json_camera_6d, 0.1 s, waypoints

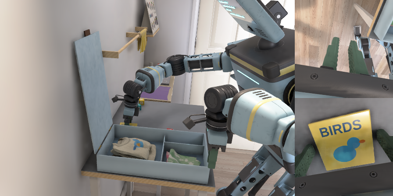R -100 147 1302, -15 91 39, 9 -38 92, 110. L 194 193 783, -4 92 38, 15 -37 92, 18. Base. Camera 648, 4 -92 -38
{"right": {"position": [-0.100, 0.147, 1.302], "rotation": [-0.985, -0.171, 0.024, 0.088, -0.376, 0.922], "gripper": 0.110}, "left": {"position": [0.194, 0.193, 0.783], "rotation": [-0.988, -0.090, 0.125, 0.150, -0.370, 0.917], "gripper": 0.018}, "base": [0.000, 0.000, 0.000]}

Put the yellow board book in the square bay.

{"right": {"position": [-0.100, 0.147, 1.302], "rotation": [-0.984, -0.179, 0.021, 0.088, -0.376, 0.922], "gripper": 0.098}, "left": {"position": [0.195, 0.193, 0.783], "rotation": [-0.988, -0.090, 0.125, 0.150, -0.370, 0.917], "gripper": 0.018}, "base": [0.000, 0.001, 0.000]}
